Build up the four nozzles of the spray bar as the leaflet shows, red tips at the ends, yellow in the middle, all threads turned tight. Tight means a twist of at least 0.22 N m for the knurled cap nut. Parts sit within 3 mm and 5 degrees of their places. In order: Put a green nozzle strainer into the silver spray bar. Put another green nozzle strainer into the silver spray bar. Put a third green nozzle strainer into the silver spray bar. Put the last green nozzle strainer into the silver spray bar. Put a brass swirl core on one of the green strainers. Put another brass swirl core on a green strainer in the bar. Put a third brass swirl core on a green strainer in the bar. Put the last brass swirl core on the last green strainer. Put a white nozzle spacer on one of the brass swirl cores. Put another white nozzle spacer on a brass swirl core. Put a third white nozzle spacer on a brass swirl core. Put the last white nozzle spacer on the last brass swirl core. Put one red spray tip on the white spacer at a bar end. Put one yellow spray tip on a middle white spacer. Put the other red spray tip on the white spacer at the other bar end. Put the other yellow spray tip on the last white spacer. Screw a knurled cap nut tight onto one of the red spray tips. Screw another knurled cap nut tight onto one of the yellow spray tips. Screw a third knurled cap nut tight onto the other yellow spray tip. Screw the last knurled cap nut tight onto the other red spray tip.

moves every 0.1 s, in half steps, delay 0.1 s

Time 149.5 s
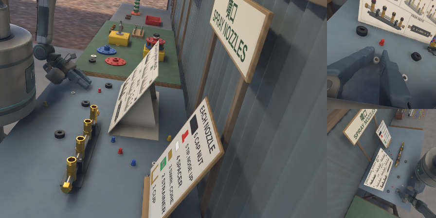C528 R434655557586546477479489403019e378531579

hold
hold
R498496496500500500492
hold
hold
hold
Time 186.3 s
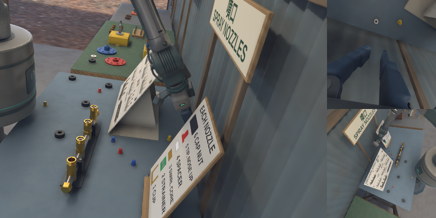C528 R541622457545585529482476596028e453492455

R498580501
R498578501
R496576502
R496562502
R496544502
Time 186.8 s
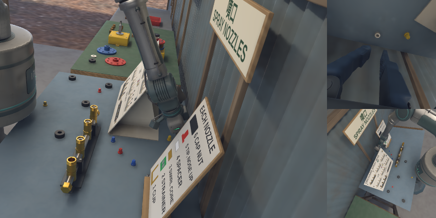C528 R541643457544585529482476595028e460508453

R498520501
hold
hold
hold
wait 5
R497508503502500499491
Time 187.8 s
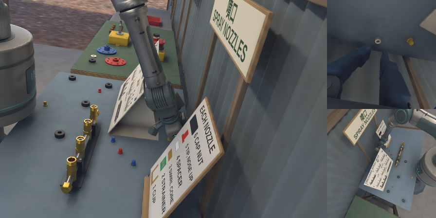C528 R541648457545585529482476596028e461513453

R497522503
R496530502
R496526502
R496520502
R496516502
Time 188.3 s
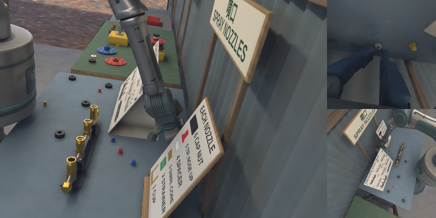C528 R541654457545584530482475595019e462518452

R498512501
R498508501
hold
hold
hold
R496500502
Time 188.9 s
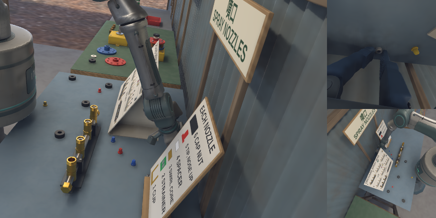C528 R541656457545584530482476595018e463521452

hold
hold
hold
R496498502500500500492
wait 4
R497498503500500500496
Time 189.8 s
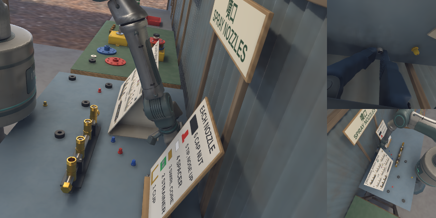C528 R541656457545584530482476595014e463521452

hold
hold
hold
R496480502
R496460502
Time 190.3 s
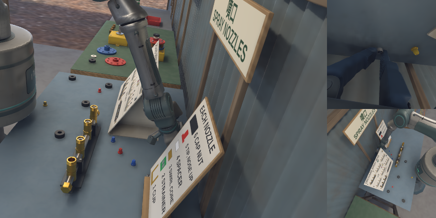C528 R541656457545584530482476595013e463521452

R498438501
R498434501
R496454502
R496482502
hold
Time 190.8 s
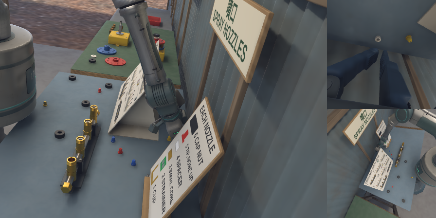C528 R541644457545584530482476595009e460511453

R498498501499500498505
hold
R496496502
hold
R498496501500500500497
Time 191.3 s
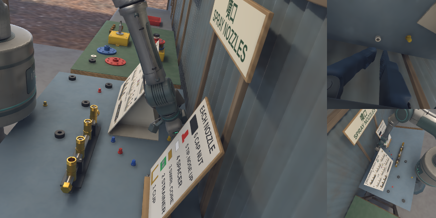C528 R541645457545584529482476596014e460511453

hold
hold
R497498499498502501509
R497500495495504504500
R496502491493504508500
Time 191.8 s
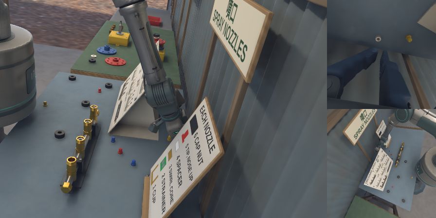C528 R541645457545584529483476596014e460511453

R495504489490506511500
R493504490488506512500
R496502491488506512500
R496502491490506511500
R496502491490506511500
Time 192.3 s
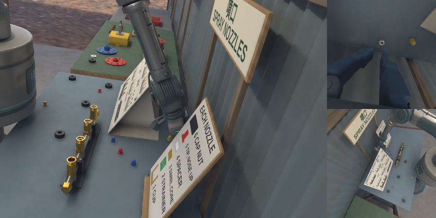C528 R541646454538590520489483598020e461511455

R496502491491506509500
R497500493491506509500
R494502492490506511500
R496502491488504512500
R496504491488504512500
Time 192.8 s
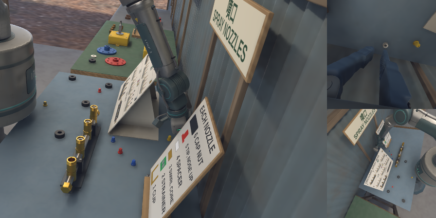C528 R541647451531595511496490599020e462512458

R495506489488506512500
R495506489490506511500
R496504491491504509500
hold
hold
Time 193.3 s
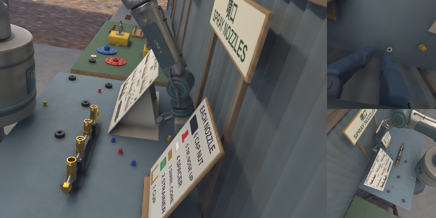C528 R540649449521598501500499600020e463515461

hold
R499510503
R500524504
R500530504
R499524503500500500500
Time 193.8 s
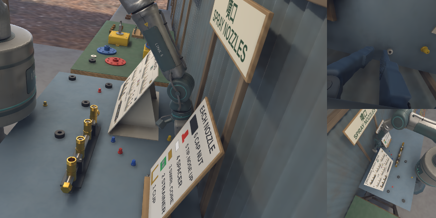C528 R541653449521598500500500600020e464518461

R496518502
R497510503
R500504509
R499500516
R497498532
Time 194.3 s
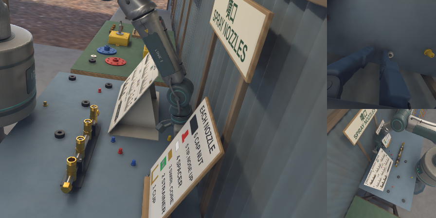C528 R541657450521598500500500600020e465522461

R497496546
R498496554
R496498553
R498498552
R498496552
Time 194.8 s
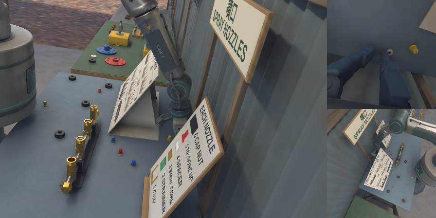C528 R541657461521598500500500600020e466521468

R498496554
R498496552
R498496552
R499496549
R498496543
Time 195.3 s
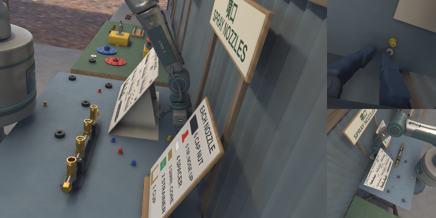C528 R541657474521598500500500600020e466520476

R497496532
R497486517
R497474503500500500500
R498460496
R499458498
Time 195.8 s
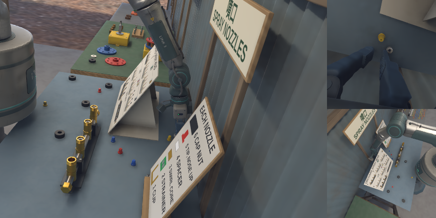C528 R541654480521598500500500600020e466518480

R498470501
hold
hold
hold
R495488494
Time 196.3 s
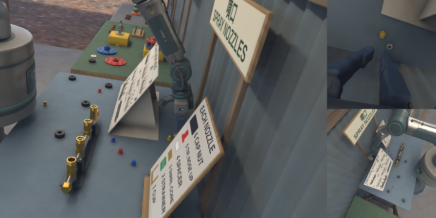C528 R541649479520598500500500600020e465514480

R491476485
R486462474501502502500
R480452465501506506500
R475442456503508512500
R470436450505510515500
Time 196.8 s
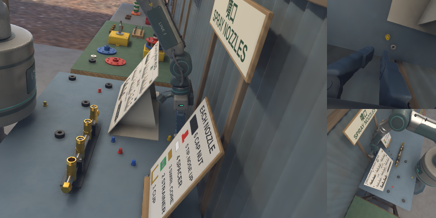C528 R538642473518598500503499600020e463508477

R468430444506514517500
R467428443506518517500
R459424440509522520500
R448422436511528524500
R430422429515538528500
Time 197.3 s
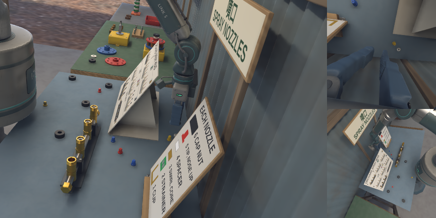C528 R530624459503600505518494598020e458496467

R413426430520548533500
R395440436525560535500
R384454446529570533500
R384470459531578530500
R393484474534580526500
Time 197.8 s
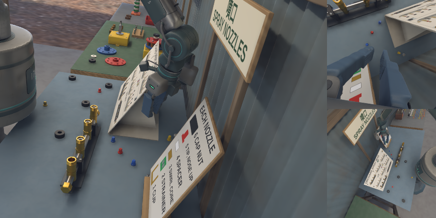C528 R506610442486595529565487575020e449486451

R421512501536580521500
R458532528536578516500
R503544549535576510500
R538544557533574505500
R556540558533572500500
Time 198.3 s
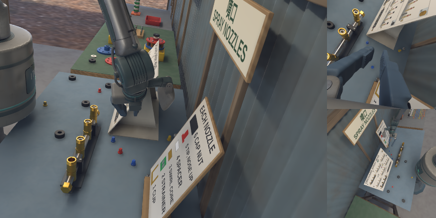C528 R495615446506578562598485510020e442486436

R560536554531570496500
R559532547528566494500
R558530544524562491500
R555530543521558488500
R555530543518552487500
